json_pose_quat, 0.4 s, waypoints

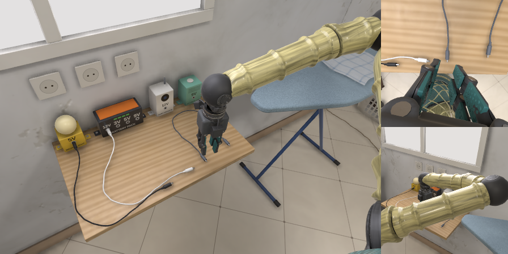R 553 -312 109, 0 0 -100, -58 -81 0, 28. Camera 314 156 752, 38 -56 -73, -79 -61 6
{"arm": {"position": [0.553, -0.312, 0.109], "rotation": [0.001, 0.952, -0.306, 0.002], "gripper": 0.028}}

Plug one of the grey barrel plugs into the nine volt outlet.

{"arm": {"position": [0.585, -0.333, 0.057], "rotation": [0.001, 0.980, -0.201, 0.001]}}
